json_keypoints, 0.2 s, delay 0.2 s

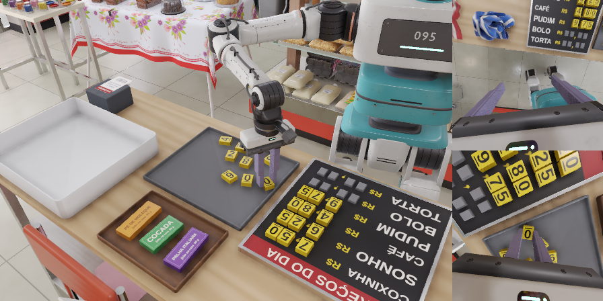R 427 -315 874, 0 0 -100, 68 -74 0, 27. L 266 158 1159, 0 0 -100, 0 -100 0, 128. Base. Camera 1171 -112 1573, -73 -31 -61, -36 93 -5
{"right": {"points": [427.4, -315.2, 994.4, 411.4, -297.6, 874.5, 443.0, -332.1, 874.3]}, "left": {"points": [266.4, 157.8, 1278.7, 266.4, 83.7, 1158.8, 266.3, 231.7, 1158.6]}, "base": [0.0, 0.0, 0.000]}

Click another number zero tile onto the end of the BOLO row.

{"right": {"points": [427.0, -313.8, 1019.0, 414.2, -300.0, 899.0, 439.9, -326.9, 899.0]}}
